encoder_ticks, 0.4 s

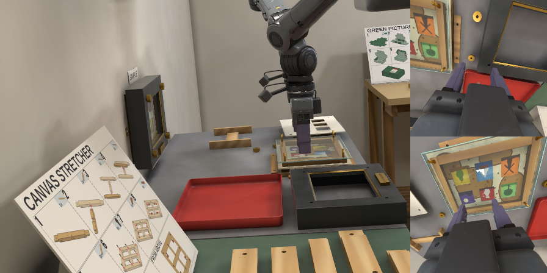R joints 78 -10 -110 94 -72 -13 14, 289 100 984, 0 0 -100, 0 100 0, 60. L joints 83 73 -120 127 -61 -22 -42, 288 341 985, 0 0 -100, 0 100 0, 60. Torso joints 594. Base. Camera 362 1788 1349, 11 -97 -22, -99 -9 -10
2937,1936,793,3120,1224,1899,2206,60,2995,2879,687,3488,1358,1794,1571,60,594,0,0,2048

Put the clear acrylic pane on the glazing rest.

2945,1950,782,3144,1233,1898,2289,40,2987,2871,689,3492,1359,1788,1656,40,594,1,-2,2047
